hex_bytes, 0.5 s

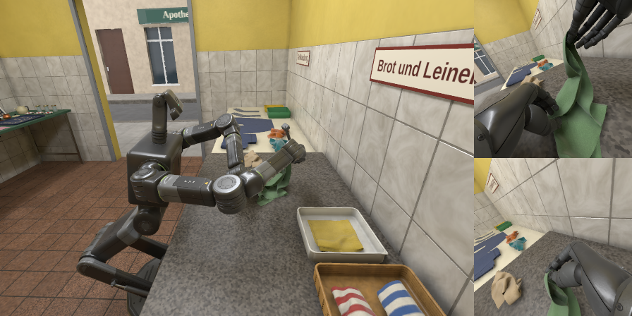R 225 432 998, -33 56 76, 92 -1 40, 0, tips 12 44 124, 21 47 124, 6 53 127, -13 47 121, -28 49 109. L 107 568 955, 43 87 24, -20 35 -91, 13, tips 15 -30 125, 21 -59 126, 4 -57 126, -12 -61 122, -28 -67 110. Base. Camera 604, -1 41 91, 100 3 0

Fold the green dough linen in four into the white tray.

800800800800800800FF68008008008008008008008008008008008008008008008097B27A2800800800FFF7F67A080180187E7ED8008707FA8008638017FB87A801800800800
